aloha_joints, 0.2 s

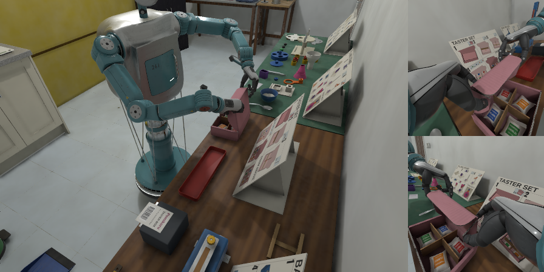R joints 51 11 -31 77 66 -66 -1, 566 3 160, -19 52 -83, 79 59 19, 28, tips 15 17 124, 15 77 125, 6 43 74. L joints 73 61 -83 105 77 -24 38, 532 174 160, 2 -55 -83, -95 24 -19, 28, tips 15 -17 124, 15 -77 125, 6 -43 74. Torso joints 331. Base. Camera 1002 -772 772, -47 60 -65, 80 60 -2
[1.279, 1.065, -1.440, 1.832, 1.342, -0.423, 0.656, 0.29, 0.015, -0.017, 0.124, 0.015, -0.077, 0.125, 0.006, -0.043, 0.074, 0.895, 0.197, -0.541, 1.338, 1.155, -1.151, -0.011, 0.30, 0.015, 0.017, 0.124, 0.015, 0.077, 0.125, 0.006, 0.043, 0.074, 0.331, 0.000, 0.000, 0.000]

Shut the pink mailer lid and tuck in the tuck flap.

[1.289, 1.053, -1.446, 1.817, 1.385, -0.435, 0.603, 0.29, 0.017, -0.018, 0.124, 0.015, -0.076, 0.126, 0.006, -0.043, 0.074, 0.936, 0.204, -0.608, 1.306, 1.202, -1.125, -0.027, 0.28, 0.017, 0.018, 0.124, 0.015, 0.077, 0.125, 0.005, 0.043, 0.074, 0.331, 0.000, 0.000, 0.000]
